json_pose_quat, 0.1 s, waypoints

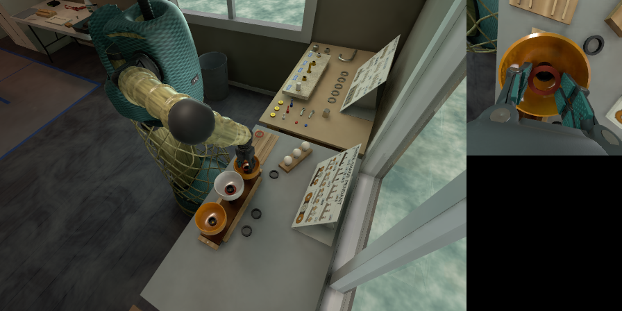R 508 -142 142, 0 0 -100, 100 -10 0, 54. Base. Camera 828 -752 1144, -33 51 -80, 90 43 -10
{"arm": {"position": [0.508, -0.142, 0.142], "rotation": [0.001, 0.741, 0.672, 0.000], "gripper": 0.054}, "base": [0.000, 0.000, 0.000]}

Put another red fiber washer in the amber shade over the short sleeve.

{"arm": {"position": [0.508, -0.142, 0.131], "rotation": [0.002, 0.743, 0.669, 0.002], "gripper": 0.044}}
